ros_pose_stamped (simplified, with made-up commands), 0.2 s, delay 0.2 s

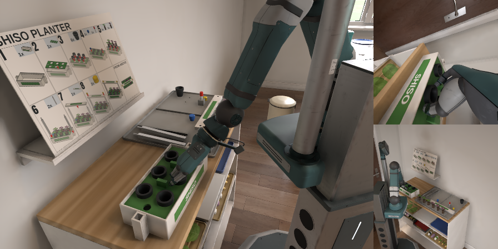R 42 488 942, 40 31 -86, -60 80 0, 32, tips 15 14 124, 15 79 125, 6 43 72. Base. Camera -497 587 1438, 84 -20 -51, -25 -97 -4
pose: {position: {x: 0.0417, y: 0.4879, z: 0.9421}, orientation: {x: -0.307, y: 0.915, z: 0.085, w: 0.246}}
gripper: {position: 0.0325}
thumb: {thumb_x: 0.0148, thumb_y: 0.0137, thumb_z: 0.1241}
index: {index_x: 0.0149, index_y: 0.0792, index_z: 0.1251}
middle: {middle_x: 0.0063, middle_y: 0.0431, middle_z: 0.0722}
base: {forward: 0.0000, left: 0.0000, turn_left: 0.000}

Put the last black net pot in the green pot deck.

pose: {position: {x: 0.0448, y: 0.4867, z: 0.9569}, orientation: {x: -0.303, y: 0.917, z: 0.084, w: 0.246}}
gripper: {position: 0.0394}
thumb: {thumb_x: 0.0148, thumb_y: 0.0087, thumb_z: 0.1241}
index: {index_x: 0.0149, index_y: 0.0842, index_z: 0.1251}
middle: {middle_x: 0.0063, middle_y: 0.0434, middle_z: 0.0735}
base: {forward: -0.0001, left: 0.0000, turn_left: 0.000}
